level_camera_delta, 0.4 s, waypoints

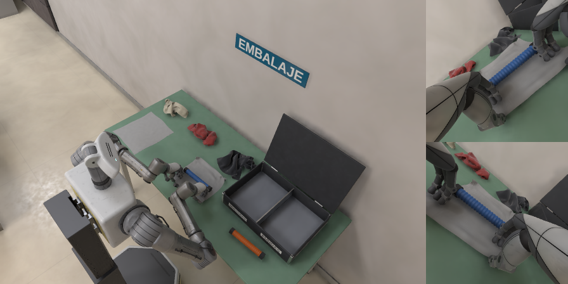R -50 1584 990, 0 100 0, 65 0 76, 28, tips 15 29 134, 25 73 135, 7 73 135, -11 73 131. L -186 1583 1113, 1 100 1, -74 1 -67, 28, tips 15 -29 134, 25 -72 136, 7 -73 135, -11 -73 131. Base. Camera 1603, 2 75 67, 100 -2 0

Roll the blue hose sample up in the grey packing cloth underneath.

R500505500500500499501t500499500i500500500m500500500 L500504500499501501500t500500501i500500500m500500500 B500500500
